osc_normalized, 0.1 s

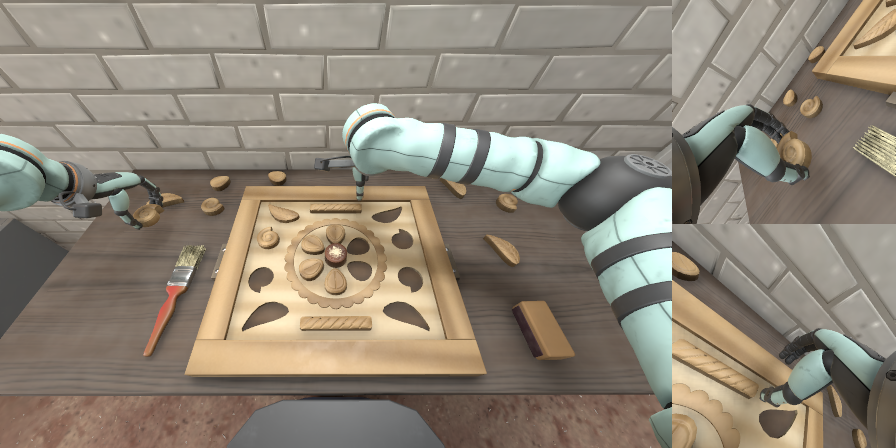R 578 -55 83, 0 0 -100, 99 -16 0, 49, tips 13 9 105, 17 70 105, 4 70 105. L 501 375 87, 0 1 -100, -98 18 0, 44, tips 13 -6 105, 18 -63 105, 4 -61 105. Base. Head 0 40. Camera 183 2 452, 62 0 -79, 0 -100 0

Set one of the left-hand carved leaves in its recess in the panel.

[0.035, -0.109, 0.006, 0.002, 0.000, -0.101, -0.22, 0.000, 0.000, 0.000, 0.000, 0.000, 0.000, 0.000, 0.000, 0.000, -0.044, -0.194, 0.001, -0.003, -0.005, -0.233, 0.29, 0.000, 0.000, 0.000, 0.000, 0.000, 0.000, 0.000, 0.000, 0.000, 0.000, 0.000, 0.000, 0.000, 0.000]
